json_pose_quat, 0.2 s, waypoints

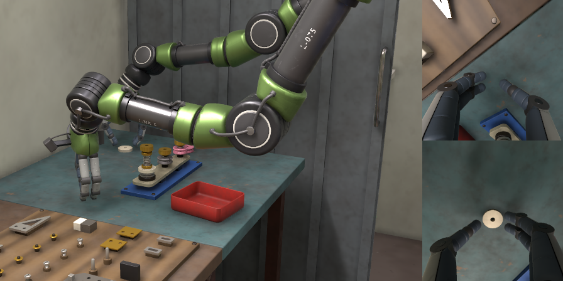R 765 -174 31, -1 0 -100, -85 -53 0, 39, tips 0 -29 145, 12 28 147, -12 28 147. L 640 202 40, 0 0 -100, 74 -67 0, 23, tips 0 20 145, 12 -19 146, -12 -19 146. Base. Camera -99 1277 560, 37 -88 -30, -92 -39 2
{"right": {"position": [0.765, -0.174, 0.031], "rotation": [0.001, 0.874, -0.486, -0.002], "gripper": 0.039, "thumb": [0.000, -0.029, 0.145], "index": [0.012, 0.028, 0.147], "middle": [-0.012, 0.028, 0.147]}, "left": {"position": [0.640, 0.202, 0.040], "rotation": [0.001, -0.914, -0.405, 0.001], "gripper": 0.023, "thumb": [0.000, 0.020, 0.145], "index": [0.012, -0.019, 0.146], "middle": [-0.012, -0.019, 0.146]}, "base": [0.000, 0.000, 0.000]}

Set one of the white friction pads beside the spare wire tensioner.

{"right": {"position": [0.765, -0.174, 0.023], "rotation": [0.001, 0.874, -0.485, 0.002], "gripper": 0.040}, "left": {"rotation": [0.001, -0.914, -0.405, 0.002], "thumb": [0.000, 0.021, 0.146], "index": [0.012, -0.019, 0.147], "middle": [-0.012, -0.019, 0.147]}}
